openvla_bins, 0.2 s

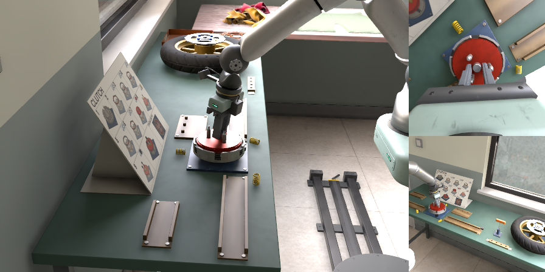R 43 -11 1416, -15 83 53, 56 -37 74, 25. Base. Camera 700, 2 -90 -44

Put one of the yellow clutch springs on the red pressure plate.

128 124 126 128 128 128 57 128 128 128
